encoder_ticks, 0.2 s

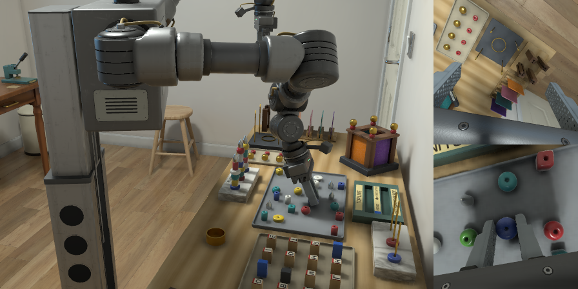R joints 91 2 -124 100 -69 -26 30, 522 -99 25, 38 -14 -91, -34 -94 1, 27. L joints -32 135 39 116 -70 32 149, 447 380 333, 0 0 -100, 0 100 0, 110. Torso joints 748. Camera 200 -1146 592, 6 93 -36, 100 -6 0
3080,2070,640,3187,1268,1753,2385,27,1681,3590,2496,3367,1257,2409,3748,110,748

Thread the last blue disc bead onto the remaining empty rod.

3126,2109,662,3216,1257,1784,2365,22,1681,3590,2496,3368,1257,2409,3749,110,748
